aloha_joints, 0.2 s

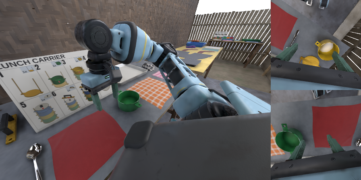R joints 150 63 -84 125 115 -104 77, 396 -274 944, 0 0 -100, 19 98 0, 69. L joints 153 29 -88 105 -63 98 -102, 450 97 977, 0 0 -100, 0 100 0, 110. Torso joints 251. Base. Head -66 34. Camera 196 -81 1169, 34 -75 -56, -91 -41 0
[2.673, 0.508, -1.529, 1.830, -1.103, 1.717, -1.775, 1.00, 2.614, 1.092, -1.472, 2.190, 2.004, -1.823, 1.350, 0.63, 0.251, 0.000, 0.000, 0.000, -1.151, 0.600]

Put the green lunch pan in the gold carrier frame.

[2.673, 0.507, -1.529, 1.830, -1.103, 1.718, -1.775, 1.00, 2.599, 1.202, -1.495, 2.170, 1.951, -1.844, 1.318, 0.50, 0.251, 0.000, 0.000, 0.000, -1.150, 0.600]
